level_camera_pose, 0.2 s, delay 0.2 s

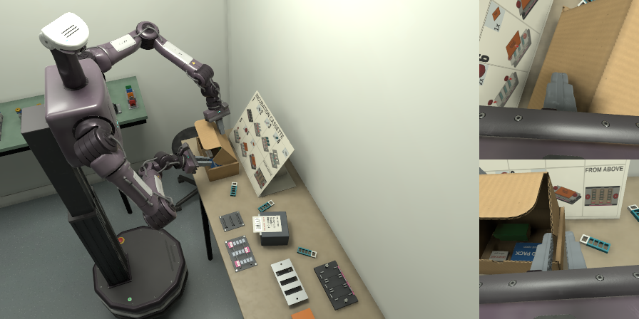R -145 1225 1083, 81 46 38, 42 0 -91, 16. L -86 1200 1247, 22 92 -32, -82 0 -57, 0. Base. Camera 2236, 0 75 67, 100 0 0
R464806521581546538542500409016 L478800562522592468418500443000 B500500500

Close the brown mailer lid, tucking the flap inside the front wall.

R465794517564556552564500423009 L479800561522592468418500443000
